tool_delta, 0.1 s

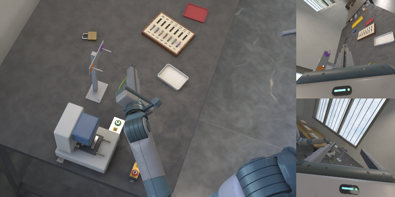R 492 1170 938, -97 7 -21, -23 -32 92, 128. L 51 1456 872, -7 26 96, 76 64 -12, 6. Camera 1671, 6 88 47, 100 -7 0

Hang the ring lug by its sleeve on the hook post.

R500500500500500500500 L505474509524501494494
